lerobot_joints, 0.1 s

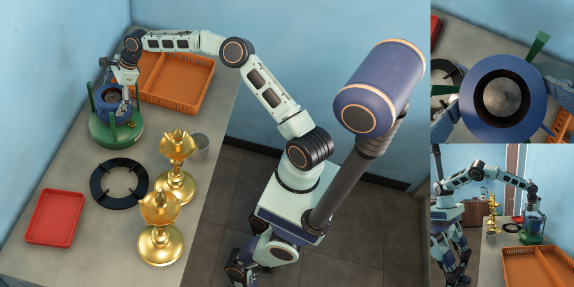R joints 25 66 42 55 -23 55 -51, 752 0 182, 24 29 -93, 80 -60 1, 137. Torso joints 435. Base. Camera 50 813 1417, 19 -55 -81, -89 -45 10
{"j1.pos": 25.1, "j2.pos": 66.4, "j3.pos": 42.3, "j4.pos": 55.1, "j5.pos": -23.2, "j6.pos": 54.9, "j7.pos": -50.5, "grip.pos": 99, "t1.pos": 435.1, "forward.pos": 0.0, "left.pos": 0.0, "turn_left.pos": 0.0}

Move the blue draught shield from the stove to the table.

{"j1.pos": 25.1, "j2.pos": 66.4, "j3.pos": 42.3, "j4.pos": 55.1, "j5.pos": -23.2, "j6.pos": 54.9, "j7.pos": -50.5, "grip.pos": 70, "t1.pos": 435.1, "forward.pos": 0.0, "left.pos": 0.0, "turn_left.pos": 0.0}
